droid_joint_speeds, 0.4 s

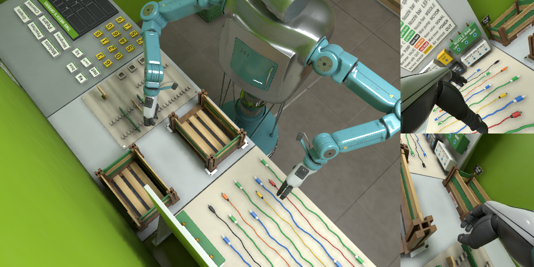R joints 49 49 -57 105 44 -59 32, 512 -210 124, 2 2 -100, 94 34 2, 15, tips 15 32 124, 24 61 125, 7 62 126. L joints 34 92 -40 127 60 -53 47, 407 389 219, 0 0 -100, -100 0 0, 96, tips 15 12 123, 21 -106 124, 4 -106 125. Torso joints 411. Base. Camera 868 335 1476, -30 -24 -92, -64 77 0

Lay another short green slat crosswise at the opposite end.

[-0.14, 0.13, 0.08, -0.39, -0.19, 0.13, 0.38, 0.85, 0.000, 0.000, 0.000, 0.000, 0.000, 0.000, 0.000, 0.000, 0.000, 0.01, 0.00, 0.00, 0.00, 0.01, 0.00, 0.00, 0.00, 0.000, 0.000, 0.000, 0.000, 0.000, 0.000, 0.000, 0.000, 0.000, -0.003, 0.000, 0.000, 0.000]
